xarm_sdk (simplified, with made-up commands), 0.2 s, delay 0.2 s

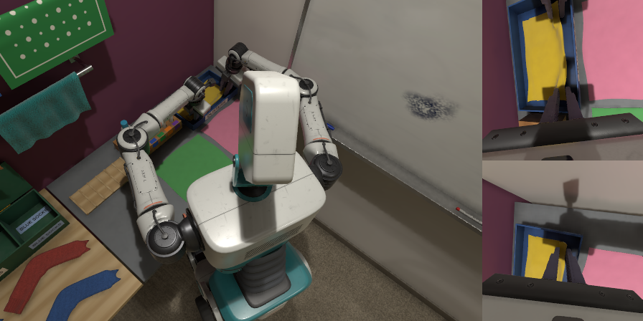R 681 -230 783, 25 7 -97, -88 -41 -26, 16. L 601 -48 783, 32 -8 -94, -86 -45 -25, 16. Base. Camera -209 239 1799, 44 -30 -85, -46 -89 8
right.set_servo_cartesian([680.6, -229.6, 783.2, -165.0, -2.5, -65.8])
right.set_gripper_position(109)
left.set_servo_cartesian([600.6, -48.0, 783.3, -165.1, -12.1, -65.8])
left.set_gripper_position(109)
base.move(0.0, 0.0, 0.0)

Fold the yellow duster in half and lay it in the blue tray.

right.set_servo_cartesian([680.5, -229.6, 803.7, -163.5, -2.9, -65.8])
left.set_servo_cartesian([600.6, -47.8, 804.2, -163.8, -12.1, -65.5])
